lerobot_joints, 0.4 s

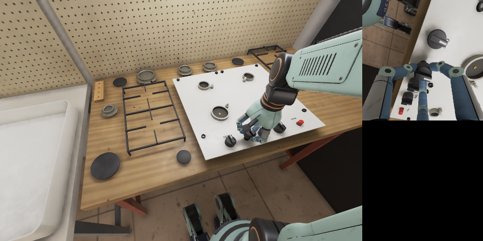R joints 28 -14 129 7 54 -23, 263 -131 906, 1 -1 -100, 99 -15 1, 30, tips 0 -21 145, 20 12 145, -21 13 145. Torso joints 109. Base. Head -17 53. Camera 65 188 1349, 58 -18 -79, -30 -96 0
{"j1.pos": 28.0, "j2.pos": -14.2, "j3.pos": 129.1, "j4.pos": 7.0, "j5.pos": 53.7, "j6.pos": -23.0, "grip.pos": 21, "thumb_x.pos": 0.0, "thumb_y.pos": -21.4, "thumb_z.pos": 144.8, "index_x.pos": 19.9, "index_y.pos": 11.7, "index_z.pos": 145.3, "middle_x.pos": -20.5, "middle_y.pos": 12.7, "middle_z.pos": 145.3, "t1.pos": 109.0, "forward.pos": 0.0, "left.pos": 0.0, "turn_left.pos": 0.0, "pan.pos": -17.2, "tilt.pos": 52.6}

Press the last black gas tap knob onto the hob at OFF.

{"j1.pos": 27.6, "j2.pos": -13.0, "j3.pos": 130.5, "j4.pos": 7.0, "j5.pos": 50.9, "j6.pos": -22.4, "grip.pos": 10, "thumb_x.pos": 0.0, "thumb_y.pos": 10.4, "thumb_z.pos": 124.5, "index_x.pos": -18.9, "index_y.pos": -10.9, "index_z.pos": 112.5, "middle_x.pos": 18.2, "middle_y.pos": -10.4, "middle_z.pos": 113.3, "t1.pos": 109.0, "forward.pos": 0.1, "left.pos": 0.1, "turn_left.pos": 0.0, "pan.pos": -17.2, "tilt.pos": 52.6}
